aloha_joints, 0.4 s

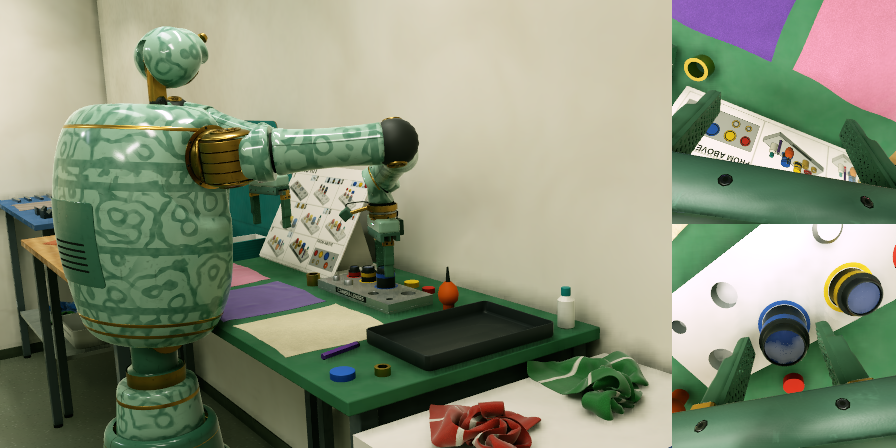R joints 103 46 -114 103 -114 82 -117, 476 -243 916, 0 0 -100, 52 85 0, 57. L joints 114 30 -110 111 125 -88 103, 431 108 1004, 1 -1 -100, 0 100 -1, 110. Torso joints 335. Base. Camera -801 -1448 1336, 67 72 -17, 72 -69 -5
[1.985, 0.524, -1.926, 1.938, 2.181, -1.530, 1.793, 1.00, 1.791, 0.810, -1.992, 1.793, -1.995, 1.433, -2.035, 0.52, 0.335, 0.000, 0.000, 0.000]

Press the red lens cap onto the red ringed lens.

[1.984, 0.523, -1.926, 1.936, 2.181, -1.530, 1.793, 1.00, 1.855, 0.822, -1.981, 1.792, -1.960, 1.496, -2.091, 0.52, 0.335, 0.000, 0.000, 0.000]
